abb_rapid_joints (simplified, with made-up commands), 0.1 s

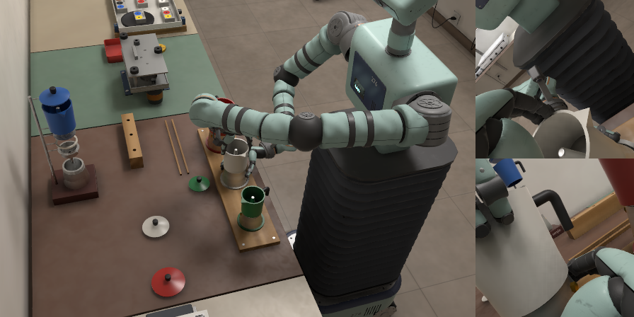R joints 29 32 -68 108 112 74 -30, 461 -29 51, 64 73 -23, 75 -66 0, 70, tips 14 2 105, 18 85 106, 5 84 105. L joints 96 14 -88 46 -86 118 22, 466 -27 146, 0 -1 -100, 97 23 0, 67, tips 5 0 104, 21 -79 106, 6 -81 105. Torso joints 271. Base. Camera 806 995 1177, -23 -67 -70, -96 28 4
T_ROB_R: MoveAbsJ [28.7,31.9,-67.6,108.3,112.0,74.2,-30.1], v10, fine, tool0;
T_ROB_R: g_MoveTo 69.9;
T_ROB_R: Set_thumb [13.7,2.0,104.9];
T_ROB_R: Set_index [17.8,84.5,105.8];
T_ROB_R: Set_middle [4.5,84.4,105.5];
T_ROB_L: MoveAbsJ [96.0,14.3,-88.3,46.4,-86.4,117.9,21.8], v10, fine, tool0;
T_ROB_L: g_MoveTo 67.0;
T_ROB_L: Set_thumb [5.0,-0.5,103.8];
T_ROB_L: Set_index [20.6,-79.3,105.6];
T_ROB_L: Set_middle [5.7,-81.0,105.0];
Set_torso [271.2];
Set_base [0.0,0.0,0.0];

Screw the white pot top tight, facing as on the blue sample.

T_ROB_R: MoveAbsJ [27.0,34.4,-67.5,111.7,111.4,74.6,-30.5], v150, fine, tool0;
T_ROB_R: g_MoveTo 80.6;
T_ROB_R: Set_thumb [13.2,-11.7,102.9];
T_ROB_R: Set_index [17.8,96.9,99.3];
T_ROB_R: Set_middle [4.0,94.1,103.5];
T_ROB_L: MoveAbsJ [96.0,14.1,-88.4,46.2,-86.5,118.1,21.4], v10, fine, tool0;
T_ROB_L: g_MoveTo 52.0;
T_ROB_L: Set_thumb [11.5,-41.5,97.8];
T_ROB_L: Set_index [17.0,-54.1,104.6];
T_ROB_L: Set_middle [4.7,-62.0,103.0];
Set_base [0.0,-0.1,0.0];
